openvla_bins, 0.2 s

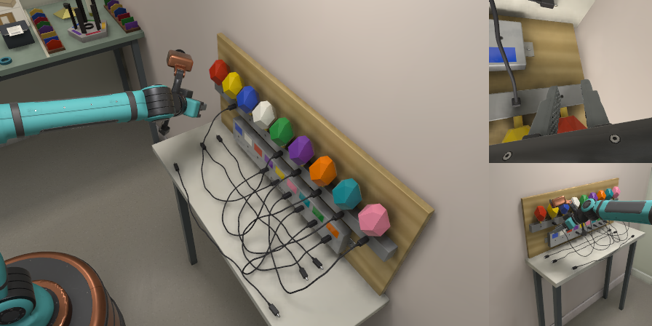R -146 -182 1191, 37 -12 92, -89 -33 31, 26. Camera 1761, 0 -69 -72

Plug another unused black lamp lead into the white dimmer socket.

127 130 131 127 108 107 61
